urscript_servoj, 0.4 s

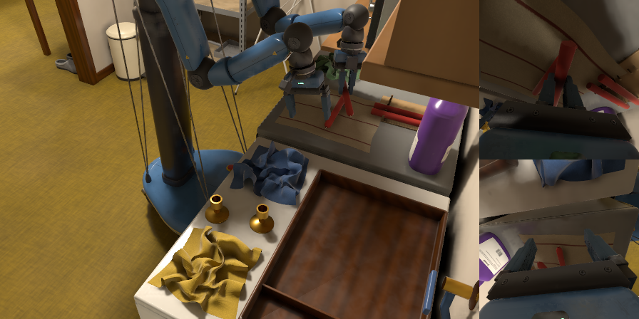R joints -5 11 116 -1 -112 -85, 517 -183 946, 26 0 -97, -97 1 -26, 94. L joints -15 23 92 12 -105 -48, 567 34 916, 10 -24 -97, 92 38 0, 20. Torso joints 686. Base. Camera 757 -1108 1610, -33 66 -67, 89 45 0
servoj([-0.0867, 0.1889, 2.0267, -0.0250, -1.9550, -1.4821]) # right
rq_move(0) # right
servoj([-0.2692, 0.4054, 1.6000, 0.2121, -1.8318, -0.8343]) # left
rq_move(200) # left
set_torso([0.686])
set_base([0.000, 0.000, 0.0000])

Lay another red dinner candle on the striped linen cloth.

servoj([-0.2879, 0.3716, 1.6326, 0.2579, -1.8916, -1.0897]) # left
rq_move(210) # left
set_base([0.000, 0.000, 0.0002])
